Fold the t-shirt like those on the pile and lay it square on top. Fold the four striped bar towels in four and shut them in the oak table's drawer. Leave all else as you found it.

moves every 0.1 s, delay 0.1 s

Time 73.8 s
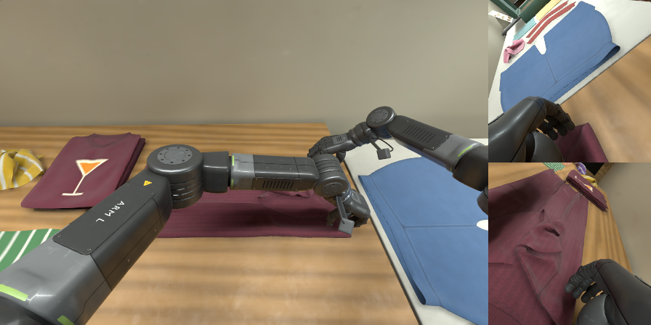C549 R572630360493600500401493512045t515516625i521577625m504577625r488577622l473579610e615563288 L572630309497600500400497500045t515484624i521423625m504423625r487422621l473421609e472571305 E500546

hold
L499499499
hold
R499502499 L499502499
R500507500501499501500 L500508499e502514495
R500512500 L500512499501500500500e503519493
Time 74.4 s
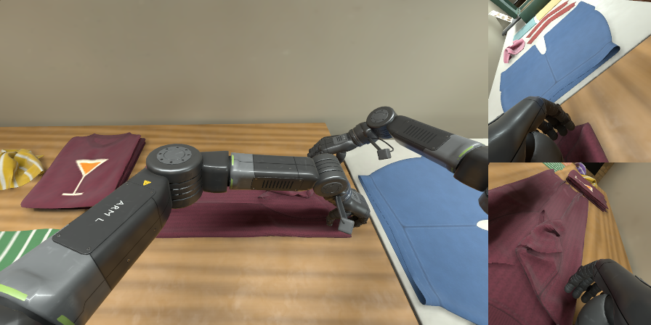C549 R572631360493600501401493512045t515516625i521577625m504577625r488577622l473579610e615564289 L572631309497600500400497500045t515484624i521423625m504423625r487422621l473421609e472573305 E500546

R500512499 L500513498
R499509499 L499509499
R499506499 L499507499e502509496
R499504499 L499504499e501509496
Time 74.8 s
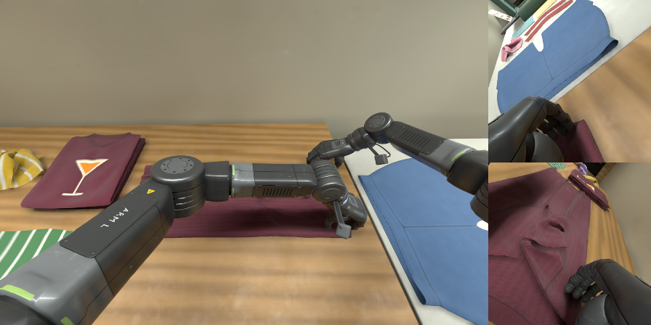C549 R572636360492600501401492511045t515516625i521577625m504577625r488577622l473579610e614566289 L572636309497600500400497500045t515484624i521423625m504423625r487422621l473421609e472578303 E500546

L499502499
hold
Rt500501500 Lm499500500
hold
Rt500504500i500498500m500498500r500497500 Lt500497500i500503500m500502500r500503500l500502500
